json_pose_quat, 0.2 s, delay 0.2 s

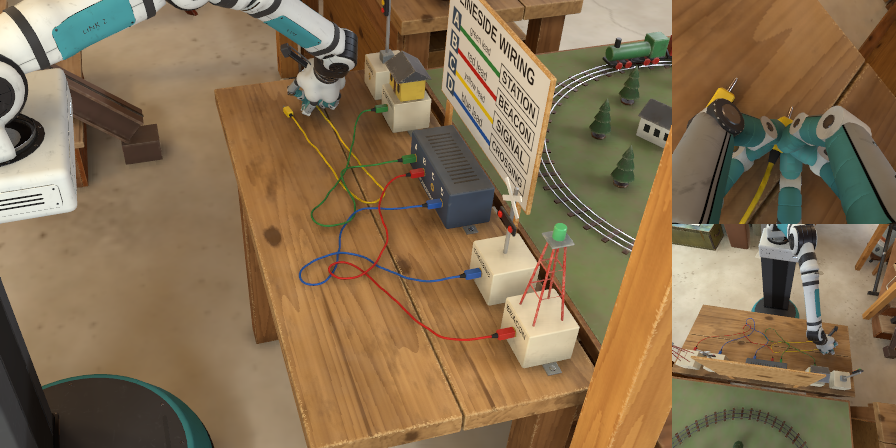R 656 412 27, -10 61 -78, 98 -8 -19, 7, tips 0 -11 140, 4 -2 136, 7 8 139, -2 13 141, -11 -9 141. Base. Camera 293 -1124 997, 20 73 -65, 96 -27 0
{"arm": {"position": [0.656, 0.412, 0.027], "rotation": [0.281, -0.713, -0.619, -0.171], "gripper": 0.007, "thumb": [0.000, -0.011, 0.140], "index": [0.004, -0.002, 0.136], "middle": [0.007, 0.008, 0.139], "ring": [-0.002, 0.013, 0.141], "little": [-0.011, -0.009, 0.141]}, "base": [0.000, 0.000, 0.000]}

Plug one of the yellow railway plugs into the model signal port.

{"arm": {"position": [0.657, 0.412, 0.060], "gripper": 0.006, "thumb": [0.000, 0.004, 0.129], "index": [-0.011, 0.003, 0.123], "middle": [-0.008, -0.011, 0.121], "ring": [0.009, -0.013, 0.118], "little": [0.014, 0.007, 0.118]}}
